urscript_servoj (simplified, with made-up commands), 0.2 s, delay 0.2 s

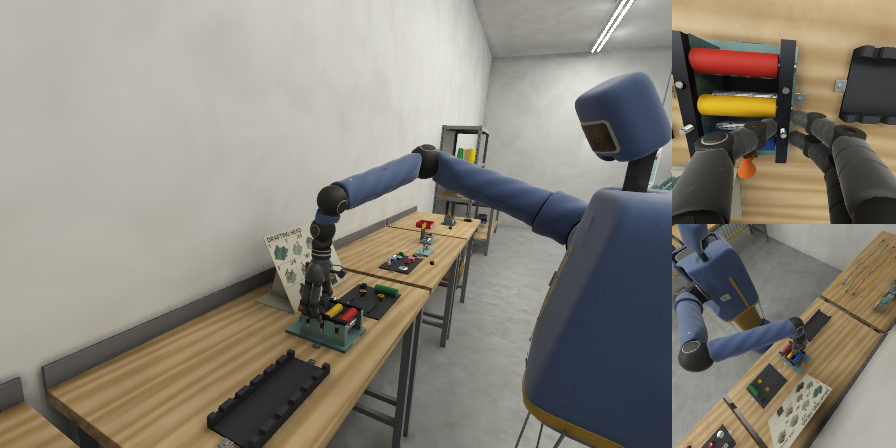R joints 109 7 -110 93 -69 18 78, 742 144 956, 0 4 -100, -15 99 4, 14, tips 0 -20 176, 15 16 178, -15 16 178. Torso joints 656. Base. Camera 124 909 1455, 58 -79 -21, -80 -60 5
servoj([1.8986, 0.1139, -1.9173, 1.6276, -1.2086, 0.3087, 1.3682])
rq_move(232)
set_thumb([0.000, -0.020, 0.176])
set_index([0.015, 0.016, 0.178])
set_middle([-0.015, 0.016, 0.178])
set_torso([0.656])
set_base([0.000, 0.000, 0.0000])

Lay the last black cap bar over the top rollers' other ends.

servoj([1.9237, 0.1188, -1.9144, 1.6341, -1.2128, 0.3304, 1.3699])
rq_move(195)
set_thumb([0.000, -0.030, 0.176])
set_index([0.015, 0.029, 0.178])
set_middle([-0.015, 0.028, 0.178])
set_base([0.000, 0.000, -0.0001])
